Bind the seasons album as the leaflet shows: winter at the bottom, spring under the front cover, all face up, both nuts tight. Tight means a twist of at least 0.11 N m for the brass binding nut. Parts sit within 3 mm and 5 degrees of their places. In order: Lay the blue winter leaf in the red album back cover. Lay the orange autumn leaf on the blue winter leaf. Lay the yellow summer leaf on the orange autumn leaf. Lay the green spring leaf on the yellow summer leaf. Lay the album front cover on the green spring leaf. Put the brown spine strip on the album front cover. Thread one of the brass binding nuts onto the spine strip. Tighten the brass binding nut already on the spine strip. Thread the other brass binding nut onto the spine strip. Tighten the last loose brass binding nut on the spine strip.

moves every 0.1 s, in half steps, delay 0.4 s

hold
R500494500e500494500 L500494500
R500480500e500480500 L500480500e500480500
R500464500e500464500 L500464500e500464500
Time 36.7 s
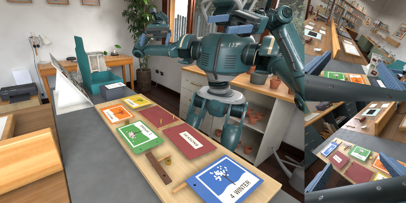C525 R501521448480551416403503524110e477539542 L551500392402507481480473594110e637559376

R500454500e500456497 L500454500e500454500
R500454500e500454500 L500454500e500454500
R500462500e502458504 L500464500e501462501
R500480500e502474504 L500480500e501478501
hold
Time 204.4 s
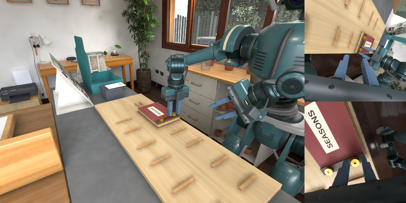C525 R524592410500600500583500556028e530550484 L548564366447564556456423546030e632548286

R499500502500390500500
R500498500502390501500
R500498500502390501500
R500500500500388500500
R499500502500390500500
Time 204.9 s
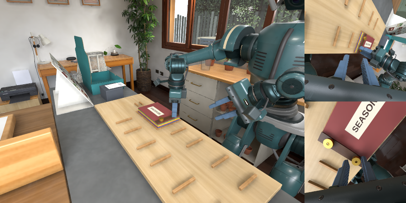C525 R524592410500600500496500600028e529548484 L548564366447564556456423546030e632548286

R500500500499388502500
R500498500499388502500
R500498500502388501500
R500500500502388501500
R500500500502388501500
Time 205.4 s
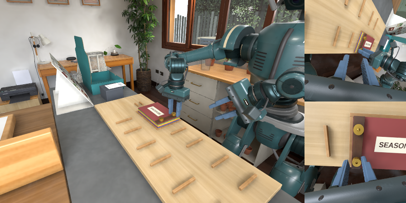C525 R524592410500600500418500558028e529546484 L548564366447564556456423546030e632548286

R500500500500390500500
R500500500500390500500
R500500500502390501500
R500498500502390501500
R500498500502388501500e497486503
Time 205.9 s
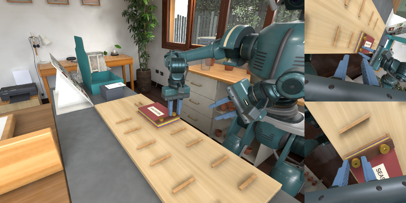C525 R524592410500600500409500460028e528544484 L548564366447564556456423546030e632548286

R499500502500388500500
R500500500500390500500
R500500500502390501500
R500500500502388501500
R500500500502390501500
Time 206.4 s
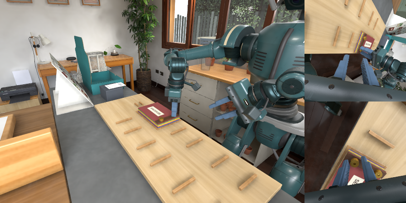C525 R524592410500600500487500401028e528542484 L548564366447564556456423546030e632548286

R500498500500390500500
R500498500500398500500
R500500500502434501500
hold
R500500500500496500500
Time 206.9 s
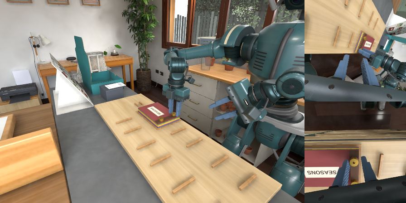C525 R524592410500600500584500445028e527540485 L548564366447564556456423546030e632548286

hold
hold
R499502504
R498504506
hold
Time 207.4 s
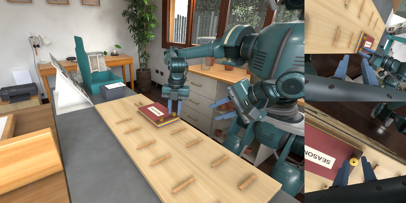C525 R524592410500600500596500472028e527540485 L548564366447564556456423546030e632548286

R499502502
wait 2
R500500500500546500471
R500500500500592500500
R500500500498610499500
R500500500498610499500
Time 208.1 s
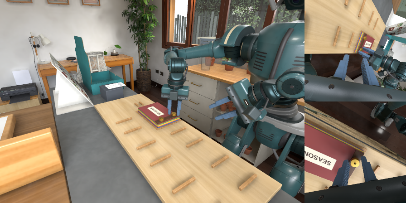C525 R524592411500600500596500472028e528540486 L548564366447564556456423546030e632548286

R500500500498612499500e500500500
R500500500498612499500
R500500500498610499500
R499500502498610499500
R499500502498612499500
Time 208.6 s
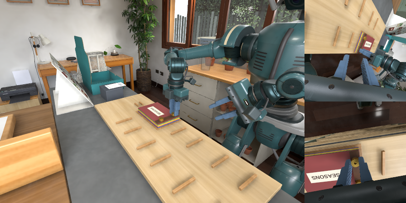C525 R524592411500600500553500415017e528541485 L548564365447564556456423546030e632548286

R499500502498612499500
R502500501500612500500
R501500503500610500500
R501500503498610499500
R501500503498612499500
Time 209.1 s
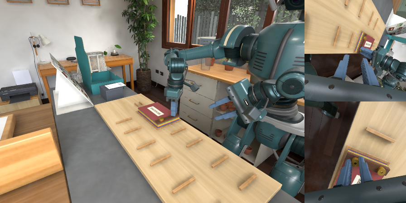C525 R524592411500600500446500416017e528542485 L548564365447564556456423546030e632548286

R501500503501610498500
R503500503501610498500e501502498
R503500503499610497500
R504500501499612497500
R504500501501612498500
